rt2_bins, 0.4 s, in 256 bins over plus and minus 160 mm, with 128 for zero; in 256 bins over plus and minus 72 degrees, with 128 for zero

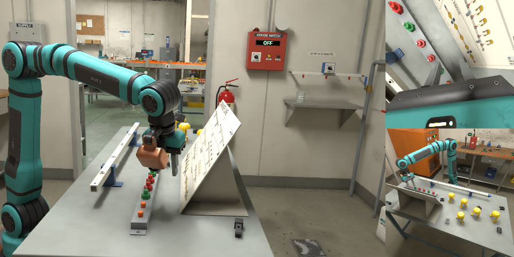R 655 -157 105, 3 24 -97, 99 -14 0, 42. Camera 865 -1007 446, -16 96 -24, 98 17 4

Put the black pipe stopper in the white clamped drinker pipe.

0 194 68 132 128 128 128 158
